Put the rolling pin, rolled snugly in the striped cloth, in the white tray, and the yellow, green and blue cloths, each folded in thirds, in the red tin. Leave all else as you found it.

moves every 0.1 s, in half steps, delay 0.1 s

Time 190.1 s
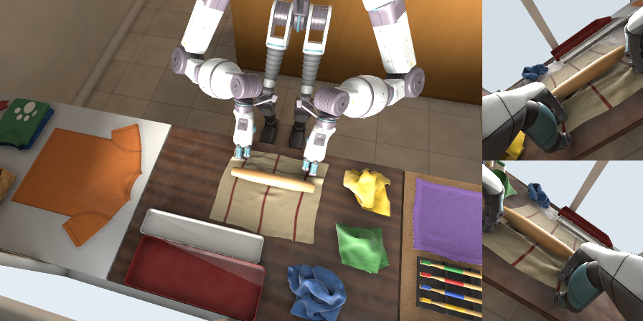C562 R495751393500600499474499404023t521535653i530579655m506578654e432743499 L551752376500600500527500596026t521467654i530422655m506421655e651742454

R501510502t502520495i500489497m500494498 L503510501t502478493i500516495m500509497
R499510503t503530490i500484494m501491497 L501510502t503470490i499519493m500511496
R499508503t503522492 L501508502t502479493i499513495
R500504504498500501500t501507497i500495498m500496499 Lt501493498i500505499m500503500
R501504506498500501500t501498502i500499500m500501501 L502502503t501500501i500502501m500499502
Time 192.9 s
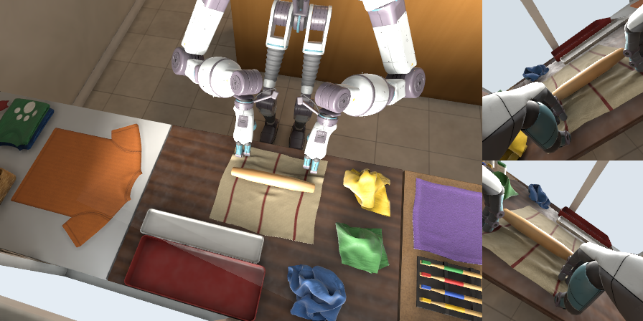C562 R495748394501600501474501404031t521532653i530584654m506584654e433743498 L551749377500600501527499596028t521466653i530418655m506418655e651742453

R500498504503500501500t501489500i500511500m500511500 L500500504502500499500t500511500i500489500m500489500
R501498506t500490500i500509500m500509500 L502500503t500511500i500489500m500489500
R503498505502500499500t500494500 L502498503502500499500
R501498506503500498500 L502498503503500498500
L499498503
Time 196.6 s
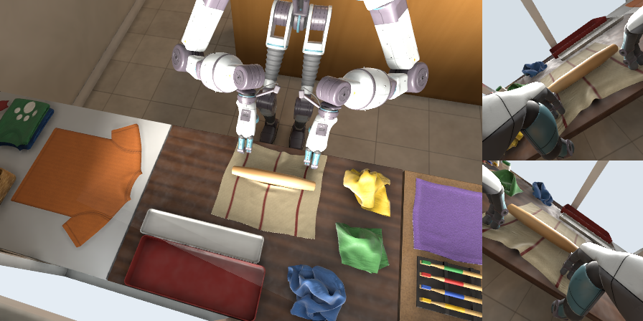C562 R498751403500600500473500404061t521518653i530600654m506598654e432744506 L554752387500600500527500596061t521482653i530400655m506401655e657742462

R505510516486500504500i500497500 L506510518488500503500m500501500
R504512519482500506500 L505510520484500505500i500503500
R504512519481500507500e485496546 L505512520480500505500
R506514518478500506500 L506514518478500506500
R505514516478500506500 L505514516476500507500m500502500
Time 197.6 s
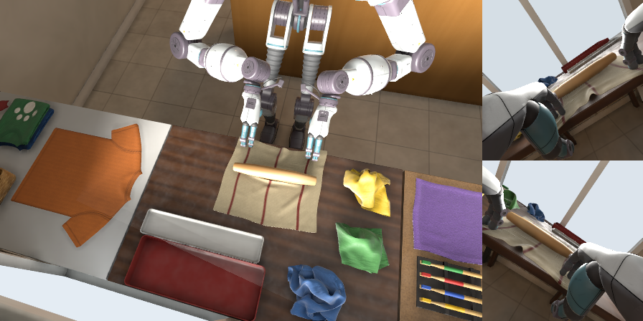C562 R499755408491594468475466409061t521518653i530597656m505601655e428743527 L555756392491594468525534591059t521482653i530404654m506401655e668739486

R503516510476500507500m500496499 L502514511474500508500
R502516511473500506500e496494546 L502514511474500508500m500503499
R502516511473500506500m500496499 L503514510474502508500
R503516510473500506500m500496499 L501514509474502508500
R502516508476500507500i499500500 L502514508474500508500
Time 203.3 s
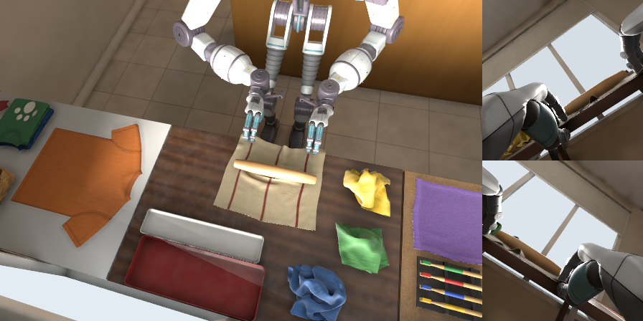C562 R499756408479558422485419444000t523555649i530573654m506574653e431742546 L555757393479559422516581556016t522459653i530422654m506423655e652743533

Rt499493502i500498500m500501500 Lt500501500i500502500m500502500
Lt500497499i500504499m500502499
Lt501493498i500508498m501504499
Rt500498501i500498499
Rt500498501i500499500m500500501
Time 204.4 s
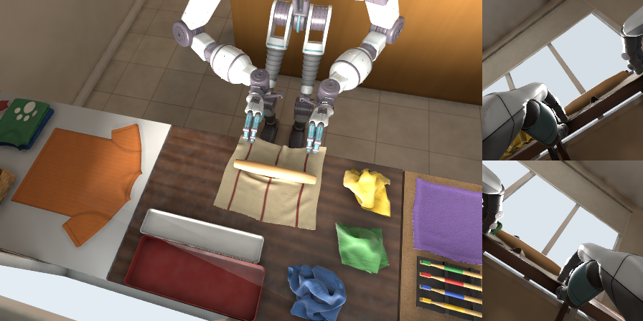C562 R499756408479561424484421441003t522551651i530574654m506575654e431743546 L555756393479561423516580558000t522447650i530426654m506428653e653743531

R498496497522500494500t500501500i500495498m500498499 L500498496522500494500m500507497
R497494495524500493500t499497501i500497499 L500498496524500493500t502484493i499518494
R500494496525500495500m500499500e492500474 L501498497526500492500
R500492496524500493500 L499498498526500492500t503483493m500505498
R501492497522500494500 L499498498521500492500i499517493
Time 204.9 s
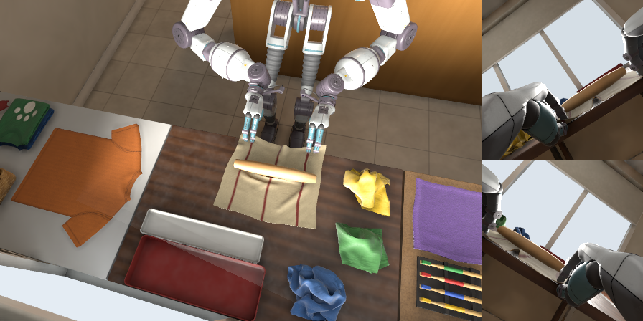C562 R499754408482575436480434428002t522551651i530572654m506574654e430743541 L555755392482574436520567572000t522445650i530428654m506432652e663741515

R499494498518500494500t500501500i500497500 L501498497518500494500
R499496498512500497500i500497499m500499499 L502498499514500496500t503482492i499518493m501505498
Rt500503499m500498499
Rt500504499i499496499 L499500503503500498500
Rt501505499i499496499m500498500
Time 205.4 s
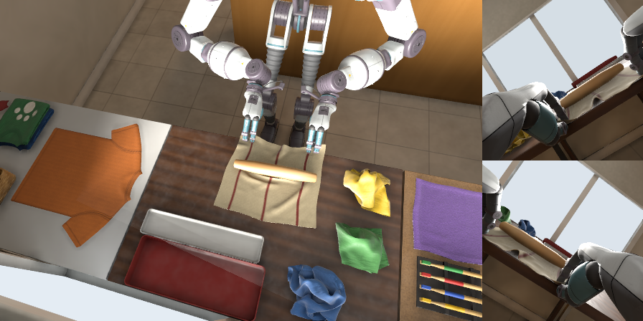C562 R499754407485582445478443421000t522551651i530570654m506572653e430743538 L555755392484582444522558579000t522445650i531428654m506433652e666740508

Rt501506499i500495499m500498500 L500502500
Rt501507498i500494498m500498500
R500500500t501508497i500492497m500497499
Rt501510496m500497499
Ri499491497m500497499
Rt501511496i499490497
Rt501512496m500497499
Rt502513495i500489496
R499494498503500498500t502514495i500488496m500496499 L501492497504500500500
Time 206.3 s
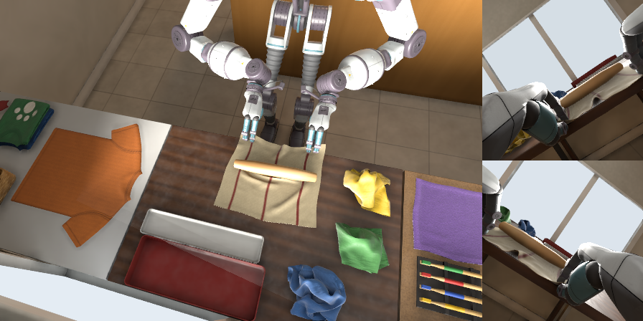C562 R499753407485582445478442421000t521552652i529570654m506569653e429743538 L555755392485582445522557579000t522445650i531428654m506433652e666741508

R498482497510500497500t502515494 L499480494508500498500
R499472494514500496500t502516494i499487495 L497470488512500497500
R498468492516500495500t502517494i499486495m501498499 L497466488516500495500
R497466490516500495500t503518493m501497499e498504453 L498464485518498494500
R495468487518500494500t503519492i500485494e497502446 L497464483518498494500
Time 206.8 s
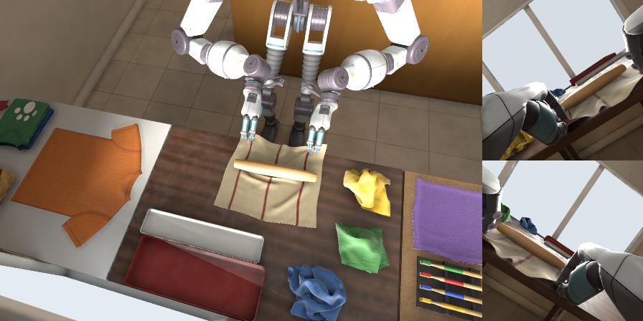C562 R498748407487587452477451416000t521553652i529570655m506566653e429744533 L555749391487587452523549584000t522445650i531428654m506434652e666741499

R493468481519500496500t503520491i500483493m500496498e501502442 L495468480519500496500
R491468477519500496500t503521491e504502440 L496470477519500496500
R490470475519500496500t503521491i499483493m500496498e505500437 L497472474518500494500
R490472475518500494500t503522491i498482493m500495498e505500437 L497474474518500494500
R492474474518500494500t504523490i498482492e506498439 L496474472518500494500
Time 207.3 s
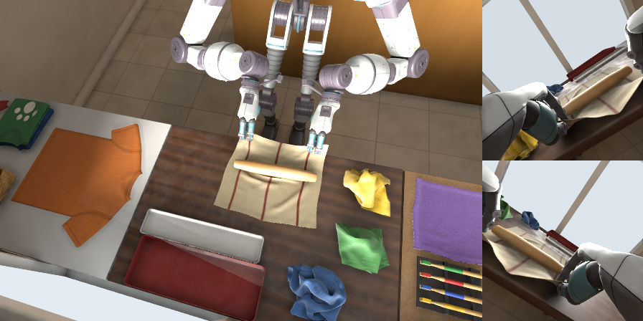C562 R497741402491594467476465410000t521554651i531569654m506566652e429744519 L554742386491594466525535590000t522445650i531428654m506434652e662743481

R490476475518500494500i499481492e507498440 L494478473518500494500
R490476471516500495500e507496440 L495476471516500495500
R489478469514500496500t504523490e507494440 L495478471516500495500
R489478469514502496500t504523490e508492442 L495478468516500495500
R489478469514500496500 L493480467516498495500
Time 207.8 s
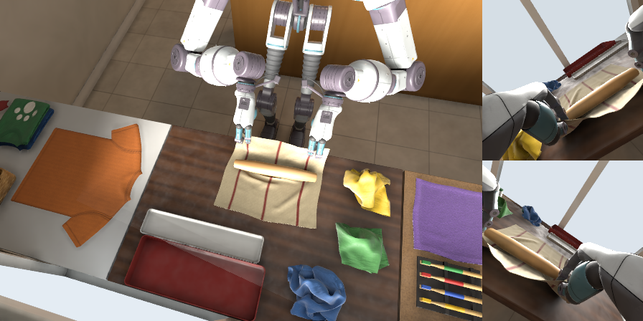C562 R495735396495598480474479406000t521554651i532569654m506566653e431743504 L553736380495598480527521594000t522445650i531428654m506433652e655743463

R490480467514500496500 L493480467514498496500
R490482467514500496500 L493484467514500496500
R490486467516500495500 L492486466514500496500
R490488467516500495500 L492488466516500495500e469488442
R490492467516500495500 L492492466516500495500e470486444
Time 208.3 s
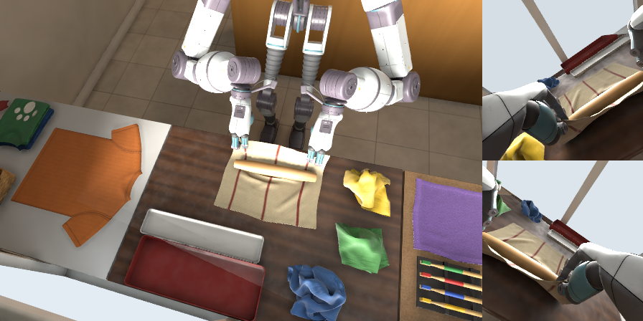C562 R492731388498600494474494404000t521554651i532569654m506566653e434740488 L551732371499600494527506596000t522445650i531428654m506433652e644742445

R490494467516502495500 L492496466517500497500
R490500467518502494500 L492500466519500496500
R491502464518500494500 L491502464519500496500
R488508463520500495500 L490508462519500493500
R490510462520500495500 L490512462519498493500
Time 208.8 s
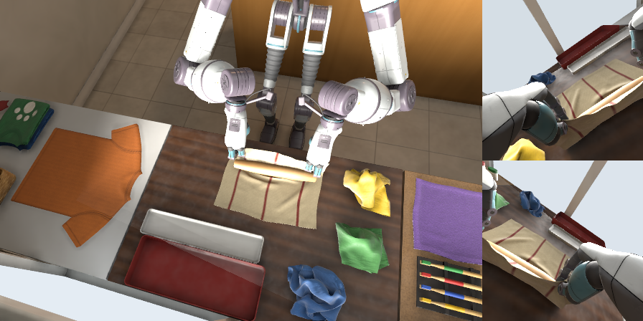C562 R490731380503599510474510404000t521555651i532569654m506566653e438738476 L549732363503599510527490596000t522445650i531429654m506433652e636739433

R490512462520500495500 L490514462520500495500
R489514465520500495500m501494497 L491514464520500495500
R491514468519500493500 L493516467520500495500e480476458
R493518472519500493500e496476465 L490518471519500493500e496466454
R492524474520500495500e481466467 L495524475522500494500e508460454
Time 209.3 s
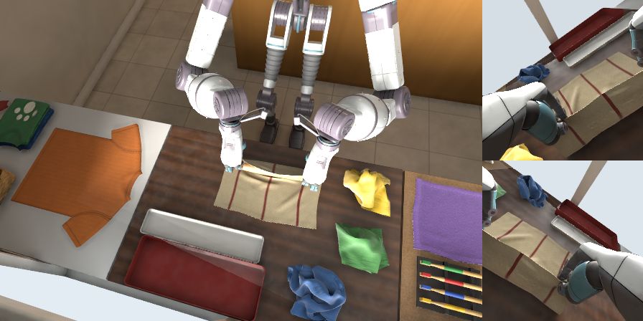C562 R488735373507596526475527407000t521555651i532569654m506567653e441735468 L547735356507596526526473593000t522445650i531429654m506433652e629735425

R491530477522500494500e475462468 L494530478522498494500e507460457
R493532481521500492500e481468474 L495534480522498494500e505466465
R494530485518502494500e485476478 L497530483519500496500e500474472
R497520490511502496500e493486488 L498520489511500498500e498486485
L501510497504500500500
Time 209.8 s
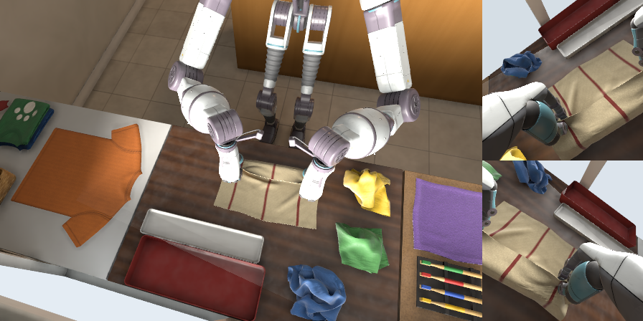C562 R486742368512590543476545414000t521555651i532569654m506567653e436727460 L546742352512589543524455586000t522445650i531429654m506433652e630726415

R500500500500500500500
R501500502
hold
L499500498
hold
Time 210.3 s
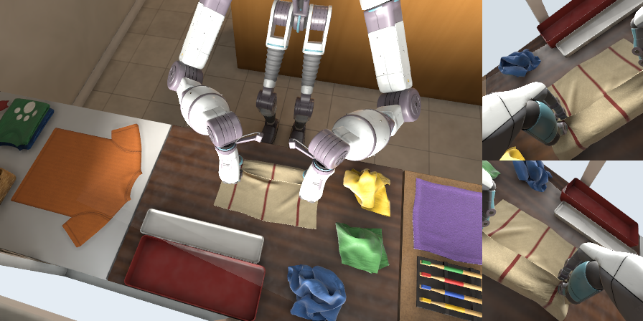C562 R486742368512589544476545414000t521555651i532569654m506567653e436726460 L546743352512589544524454586000t522445650i531429654m506433652e630726414

hold
R498502497e492494498 L500502496e506492494
R498506492e486486496 L498506492e511486491
R496510489e483482494 L497510488e512482489
R495510487e483482494 L497512488e510484490
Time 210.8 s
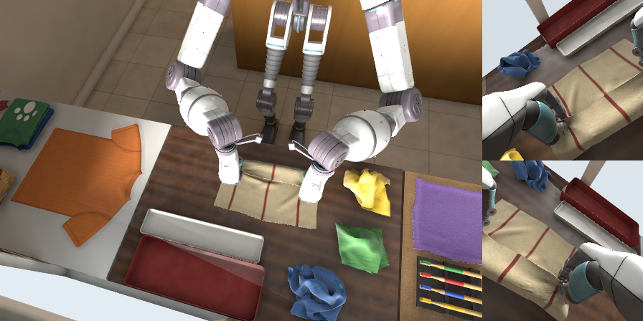C562 R486743367512589544476545414000t521555651i532569654m506567653e434724459 L545744350512589544524454586000t522445650i531429654m506433652e631724413

R496510489e483484494 L497510488e507490492
R497508490e484484496 L498506489
R499504494
L499502498
hold
